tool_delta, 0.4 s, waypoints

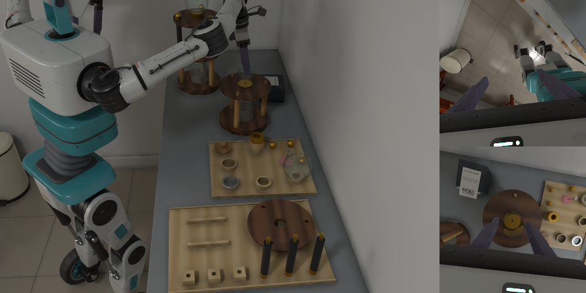R 101 733 1384, 17 98 2, 7 1 -100, 70. L -500 639 1461, -17 97 -20, 75 0 -66, 128. Base. Camera 984, 0 63 78, 100 0 0

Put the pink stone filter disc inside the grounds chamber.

R518513435499500503466 L500500500 B500500500
